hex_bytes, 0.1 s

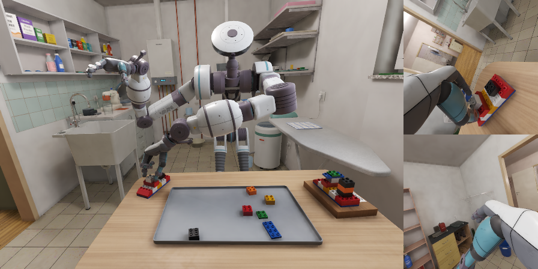R -403 -13 862, 11 54 -84, -85 -39 -36, 119, tips 21 -14 152, 30 130 154, 6 130 155. L -250 409 754, -27 88 -39, 86 4 -51, 26, tips 22 -26 153, 22 -90 155, 9 -54 92. Camera 482, -1 29 96, 100 5 0

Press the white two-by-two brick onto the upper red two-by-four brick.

8008008008008008000008008008008008008008008008007EE7FF7DF800800800C8680080080080080080080A7FF80E
